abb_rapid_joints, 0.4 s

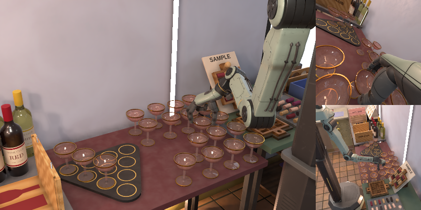R joints 28 13 84 35 -85 -72, 571 -120 849, 0 0 -100, 71 71 0, 78, tips 19 8 149, 31 105 150, 8 105 149, -13 48 77. Torso joints 748. Base. Camera -546 779 1638, 77 -45 -45, -50 -87 2
MoveAbsJ [27.9,13.0,83.8,35.4,-85.3,-72.3], vmax, fine, tool0;
g_MoveTo 78.1;
Set_thumb [19.4,7.6,148.8];
Set_index [30.7,104.7,149.7];
Set_middle [8.3,104.9,149.3];
Set_ring [-13.3,48.4,76.5];
Set_torso [747.9];
Set_base [0.0,0.0,0.0];

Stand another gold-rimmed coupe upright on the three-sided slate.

MoveAbsJ [27.8,13.0,84.7,35.3,-85.9,-71.7], vmax, fine, tool0;
g_MoveTo 62.1;
Set_thumb [20.3,20.9,148.8];
Set_index [29.8,96.6,149.7];
Set_middle [8.3,96.9,149.4];
Set_ring [-13.3,49.0,71.4];
